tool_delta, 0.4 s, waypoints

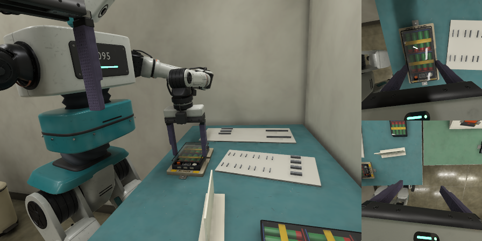R -166 31 247, 0 100 0, -46 0 -89, 128. L 3 275 673, 3 99 10, 95 0 -31, 97. Base. Camera 329, -2 23 97, 99 10 0

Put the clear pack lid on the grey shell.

L499499511500499500495 B500500500
